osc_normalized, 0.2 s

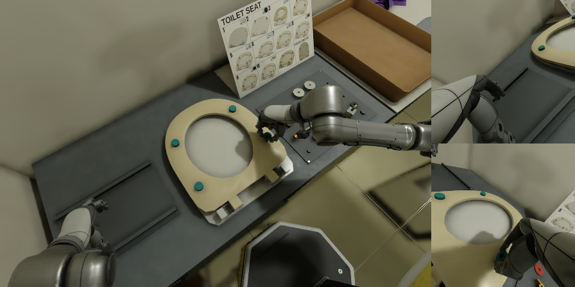R 510 -93 63, -8 13 -99, 94 33 -4, 12, tips 15 29 134, 17 66 135, 7 49 68, -11 47 61. L 535 456 102, 0 -1 -100, -98 18 0, 83, tips 10 -1 134, 25 -101 135, 7 -101 136, -11 -43 71. Base. Camera 295 226 711, 40 -22 -89, -56 -83 -4

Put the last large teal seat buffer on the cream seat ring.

[-0.024, 0.045, 0.001, -0.281, -0.130, 0.169, 1.00, 0.000, 0.000, 0.000, 0.000, 0.000, 0.000, 0.000, 0.000, -0.006, 0.000, 0.000, 0.000, 0.000, 0.000, 0.000, 0.000, 0.000, 0.000, -0.62, 0.000, 0.000, 0.000, 0.000, 0.000, 0.000, 0.000, 0.000, 0.000, 0.000, 0.000, 0.000, 0.000, 0.000, 0.000]
